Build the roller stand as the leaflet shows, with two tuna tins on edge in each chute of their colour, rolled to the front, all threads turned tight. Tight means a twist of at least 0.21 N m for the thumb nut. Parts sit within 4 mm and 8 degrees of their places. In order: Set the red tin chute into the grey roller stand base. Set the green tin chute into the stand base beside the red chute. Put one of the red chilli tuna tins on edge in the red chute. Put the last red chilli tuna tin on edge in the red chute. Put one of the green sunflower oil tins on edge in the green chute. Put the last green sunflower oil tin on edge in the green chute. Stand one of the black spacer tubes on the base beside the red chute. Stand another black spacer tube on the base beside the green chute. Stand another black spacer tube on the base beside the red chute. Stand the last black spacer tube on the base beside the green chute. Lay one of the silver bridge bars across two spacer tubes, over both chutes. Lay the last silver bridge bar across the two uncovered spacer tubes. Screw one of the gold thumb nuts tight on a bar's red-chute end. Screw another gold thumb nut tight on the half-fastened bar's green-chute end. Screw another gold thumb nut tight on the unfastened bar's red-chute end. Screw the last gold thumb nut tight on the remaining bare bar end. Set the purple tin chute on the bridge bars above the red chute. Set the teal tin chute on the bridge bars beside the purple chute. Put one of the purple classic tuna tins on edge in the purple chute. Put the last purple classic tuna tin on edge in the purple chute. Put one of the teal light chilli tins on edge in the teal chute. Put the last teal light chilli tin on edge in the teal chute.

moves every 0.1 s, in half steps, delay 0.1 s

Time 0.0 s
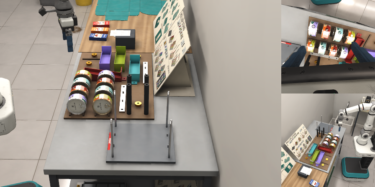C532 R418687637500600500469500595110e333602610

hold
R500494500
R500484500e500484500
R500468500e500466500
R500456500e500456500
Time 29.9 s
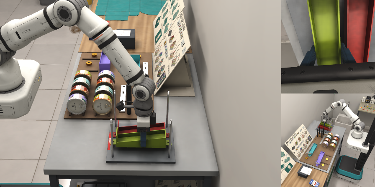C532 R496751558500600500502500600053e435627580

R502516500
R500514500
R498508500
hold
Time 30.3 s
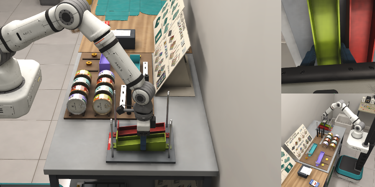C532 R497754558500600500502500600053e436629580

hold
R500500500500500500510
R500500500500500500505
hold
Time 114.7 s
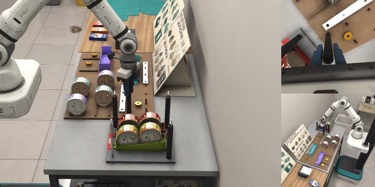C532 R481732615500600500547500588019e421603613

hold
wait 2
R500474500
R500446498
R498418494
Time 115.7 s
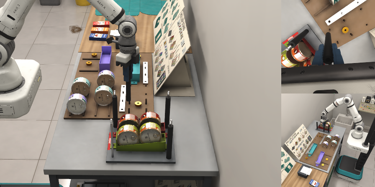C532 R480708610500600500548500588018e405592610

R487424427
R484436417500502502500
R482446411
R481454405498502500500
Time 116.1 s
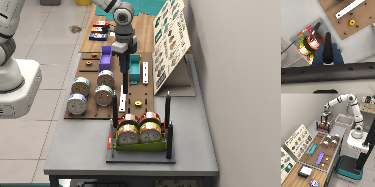C532 R477692594500600501549499587018e397588604

R481460401498502500500
R481468399
R479476397500502500500
R479486395
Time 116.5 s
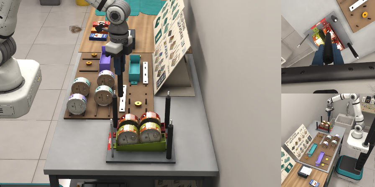C532 R473684573500600501550499587018e393587597

R479492397498502500500
R481496401
R484498411498502500500
R487500435
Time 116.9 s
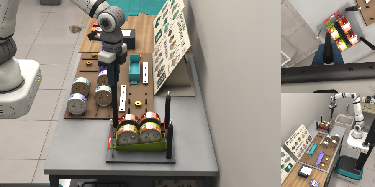C532 R469683551500600501551500586018e394589589

R491502463
R497502484
R498504496
hold
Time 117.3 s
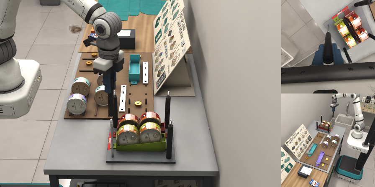C532 R468683543500600500551500586018e394589587

hold
hold
R500502500
R500508502
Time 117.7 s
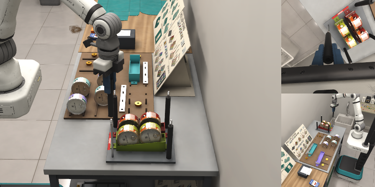C532 R467684543500600500551500586018e394589587

R498510502
R498510502
R498510502502502502500
R500512502
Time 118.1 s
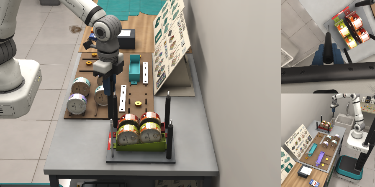C532 R467686544499600501552500586018e395590586

R500512500500500500500
R500510500
R500508500
R500510500
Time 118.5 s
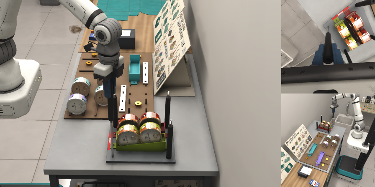C532 R467689544499600501552500586018e396590586

R500512500
R498512500
R498510500
R500510500
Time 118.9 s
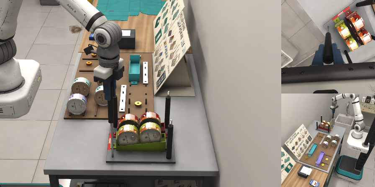C532 R467691544500600500552500586018e396591585

R500510500
R500512500
R500500500
hold
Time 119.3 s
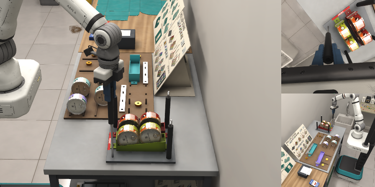C532 R467692544500600500552500586018e397591585

hold
hold
hold
hold
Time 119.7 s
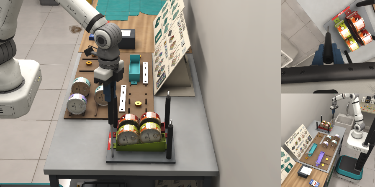C532 R467692544499600501552500586018e397591585

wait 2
R502500498
hold
R502500502
hold
R498500502
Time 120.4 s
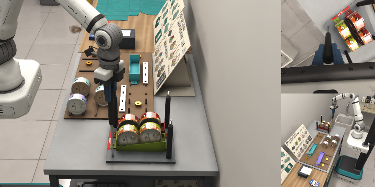C532 R468692544499600500552500586018e397591585

hold
R496498500502500500500
R496498498
R498500498
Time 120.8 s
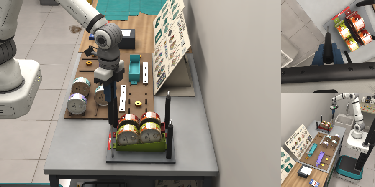C532 R467692544499600501552499586018e397591585

R500500498
R502500498
R502500498500500500504
R502500500
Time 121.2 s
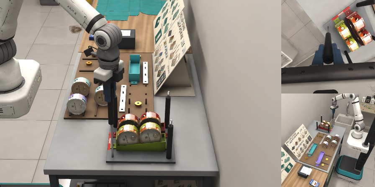C532 R467692543499600501552499586018e397591585

hold
R500500502
R500502502
R498504502
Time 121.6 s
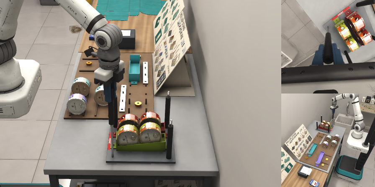C532 R468692544499600501552499586018e397591585

R498506500
R500506500
hold
R500500500
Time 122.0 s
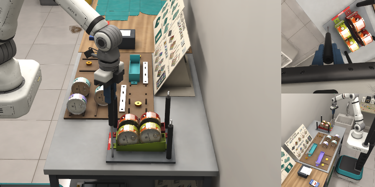C532 R467694544499600501552499586018e398592585

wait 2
R500522500
R500548500
R500570500
R500578500
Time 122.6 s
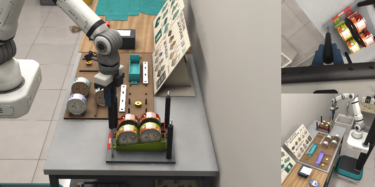C532 R467703544499600501552499586018e401594583

R498582502
R498582502498500500500
R500582500
R500578500
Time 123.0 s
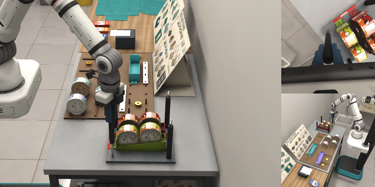C532 R467719544499600501552500586018e409600578

R498560500
R498540500
R498526500
R500518500
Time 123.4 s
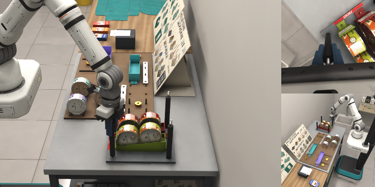C532 R467730544499600500552500586018e413605575

R500508500
hold
hold
R500500500
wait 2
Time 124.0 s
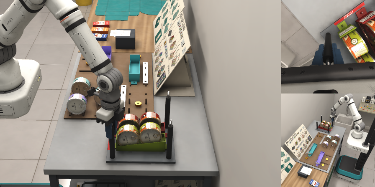C532 R467732544499600500552500585018e414606575

hold
R500500500500500500516
hold
hold
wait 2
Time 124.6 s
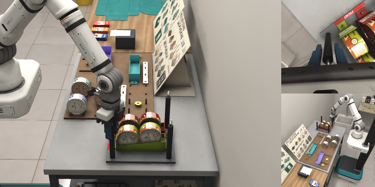C532 R467732544499600500552500585034e414606575

hold
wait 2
R500476500
R500448500
R498420502
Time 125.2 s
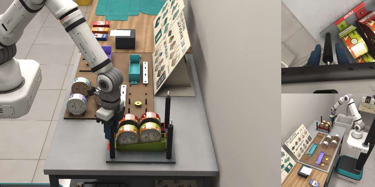C532 R467728543499600500552500585034e411603577

R498404504
R506404522500504500500
R511416545500508500500
R515448575500512500500
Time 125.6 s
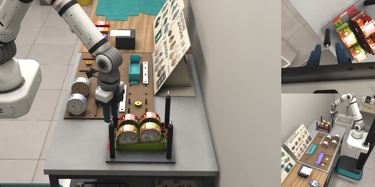C532 R468709547500600500554500584034e403594584

R519480597500516500497
R521496605500518500500
R522498607502518500500
R522496607502518500500
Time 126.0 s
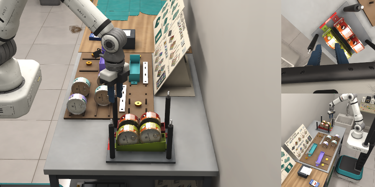C532 R472704568499600500563501577031e402591595

R519498605502518500500
R522498607502518500500
R522500607502518500500
R520502607500518500500
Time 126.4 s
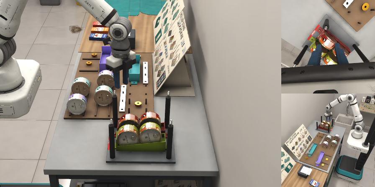C532 R476704591499600500573500568031e403591604

R519504605500518500500
R521508605502518500500
R521512605502518500500
R521514605500516500500
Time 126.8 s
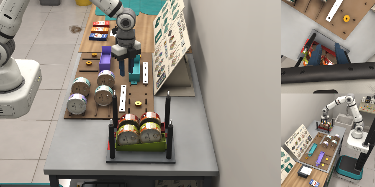C532 R480705614499600500582501557031e407593613

R521516605500516498500
R519522605502518498500
R519526603502518500500
R519528601502516500500
